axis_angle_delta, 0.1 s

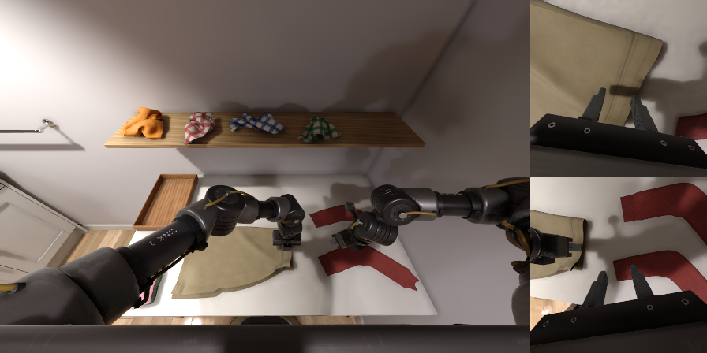R 388 -269 972, 25 10 -96, 35 -94 -1, 40. L 420 -86 818, 0 0 -100, 0 -100 0, 45. Base. Head 0 48. Camera 129 0 1609, 67 0 -74, 0 -100 0

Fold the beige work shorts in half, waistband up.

right position: 0.0 0.0 0.0
left position: -0.2 0.1 -0.6; rotation: -0.21 -0.35 0.91 0.1
base: 0.0 0.0 0.0
head: 0.1 -0.1
